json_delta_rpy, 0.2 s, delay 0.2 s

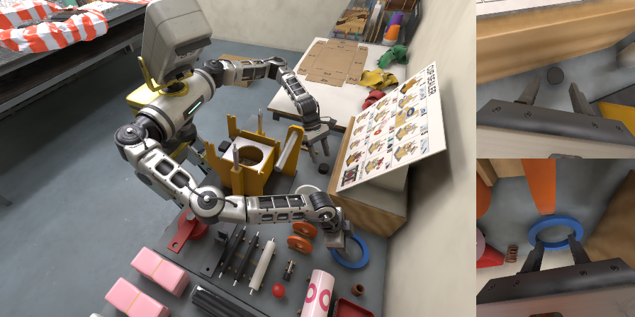R 702 -125 40, 52 10 -85, -18 98 1, 48. L 548 182 61, 51 -30 -81, -50 -87 1, 56. Base. Camera 565 -502 749, -34 58 -74, 89 46 -5

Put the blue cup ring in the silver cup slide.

{"right": {"position": {"x": 5.4, "y": 0.6, "z": -7.7}}}
